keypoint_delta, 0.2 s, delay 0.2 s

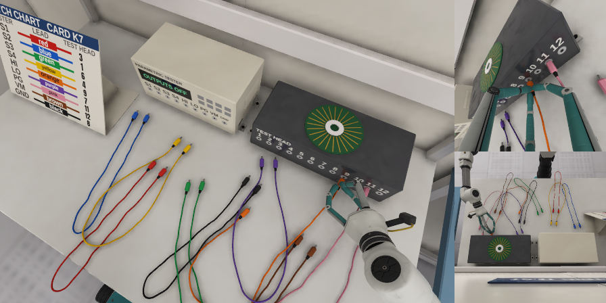R 311 666 229, 8 60 79, -6 80 -60, 5, tips 0 -2 197, 8 7 198, -12 7 199. Base. Camera 724, 0 89 45, 100 0 0

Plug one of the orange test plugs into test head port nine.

R505499508500503498501496504t500502500i492494497m512493496 B500500500
